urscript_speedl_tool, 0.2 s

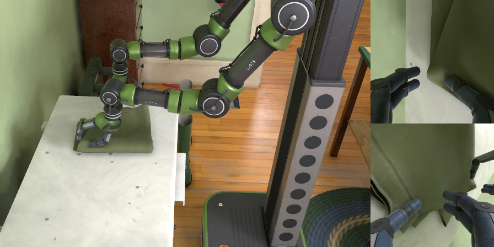R -250 1036 1414, -19 74 -64, -21 -67 -71, 35, tips 0 -27 145, 12 25 146, -12 25 146. L -317 1032 1221, -71 71 -1, 71 71 2, 39, tips 0 28 145, 12 -28 147, -12 -28 147. Base. Camera 1929, 2 61 79, 100 -4 0

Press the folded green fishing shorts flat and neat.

speedl(in_tool([0.000, 0.000, 0.000, 0.00, 0.00, 0.00]), a=5) # right
rq_move(185) # right
set_thumb([0.000, 0.000, 0.000]) # right
set_index([0.000, 0.000, 0.000]) # right
set_middle([0.000, 0.000, 0.000]) # right
speedl(in_tool([0.000, 0.010, 0.009, 0.00, 0.00, 0.00]), a=5) # left
rq_move(174) # left
set_thumb([0.000, 0.000, 0.000]) # left
set_index([0.000, 0.000, 0.000]) # left
set_middle([0.000, 0.000, 0.000]) # left
set_base([0.000, 0.000, 0.00])
